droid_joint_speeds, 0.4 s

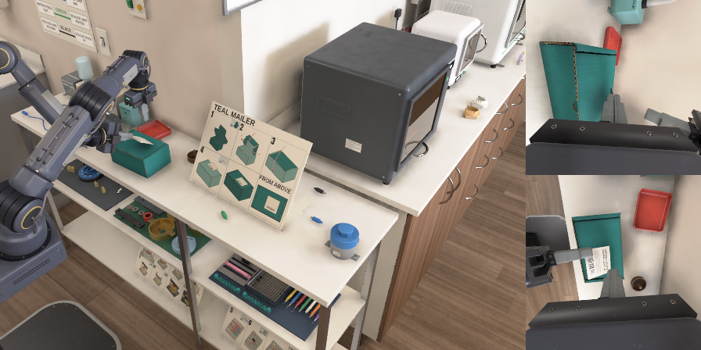R joints -12 60 20 45 -33 83 -65, 630 -38 1057, 4 7 -100, 100 6 4, 0. L joints -29 53 4 108 54 -56 49, 571 -5 992, 88 5 -47, 47 3 88, 0. Torso joints 567. Base. Camera -254 -1287 1937, 62 49 -62, 62 -79 -1

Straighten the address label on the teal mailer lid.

[0.18, 0.06, 0.06, 0.31, 0.09, -0.41, 0.02, 1.00, 0.01, 0.10, -0.03, 0.00, -0.10, -0.03, 0.12, 1.00, -0.001, 0.000, 0.000, 0.000]
